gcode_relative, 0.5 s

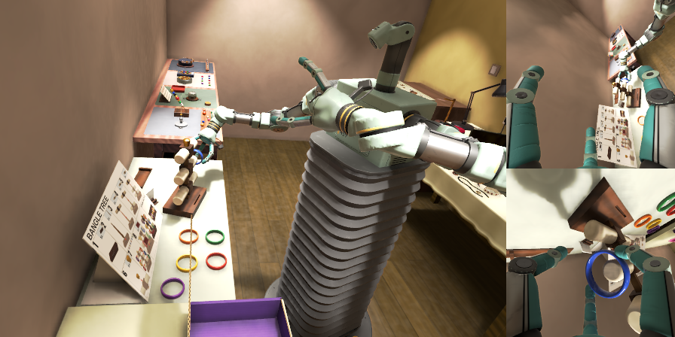R 459 -558 159, 65 36 -67, 22 75 62, 81, tips 0 -47 147, 43 24 147, -43 24 147. L 445 119 669, 1 -100 -7, -92 2 -40, 142, tips 0 82 147, 71 -41 147, -71 -41 147. Base. Camera 913 712 890, -45 -74 -49, -88 46 11

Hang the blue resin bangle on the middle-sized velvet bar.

T1 G91 G1 X15.5 Y22.2 Z-1.0 A0.0 B0.0 C0.0 S66.1
T1 M100 (index) -1.0 0.0 -1.0
T1 M100 (middle) 1.0 0.0 -1.0
